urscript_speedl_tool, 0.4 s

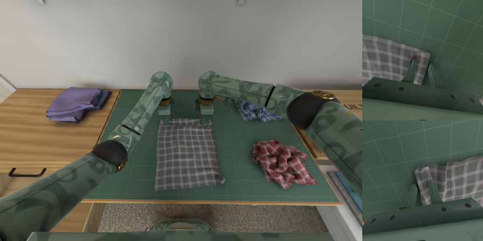R 101 503 408, 0 100 0, 5 0 -100, 30. L -69 502 406, 0 100 1, -5 -1 100, 30. Base. Head 0 52. Camera 1324, 0 78 62, 100 0 0

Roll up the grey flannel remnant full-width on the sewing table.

speedl(in_tool([0.000, 0.000, 0.011, 0.00, 0.00, 0.00]), a=5) # right
rq_move(186) # right
speedl(in_tool([-0.001, 0.001, 0.010, 0.00, 0.00, 0.00]), a=5) # left
rq_move(185) # left
set_base([0.000, 0.000, 0.000])
set_head([0.00, 0.00])
